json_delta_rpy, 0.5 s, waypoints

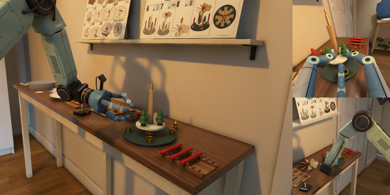R 468 -29 88, 39 -90 -21, -76 -18 -62, 29, tips 0 -23 147, 20 11 146, -19 11 146. Base. Camera -22 -582 305, 71 67 -22, 69 -72 4

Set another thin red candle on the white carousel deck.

{"arm": {"position": {"x": -43.2, "y": -41.7, "z": 0.0}, "rotation": {"roll": 11.8, "pitch": -21.3, "yaw": -21.2}, "thumb": {"thumb_x": 0.0, "thumb_y": 0.1, "thumb_z": -0.5}, "index": {"index_x": 0.6, "index_y": 0.4, "index_z": 0.0}, "middle": {"middle_x": 0.8, "middle_y": 0.2, "middle_z": -0.1}}, "base": {"forward": -0.4, "left": 0.3, "turn_left": 0.0}}
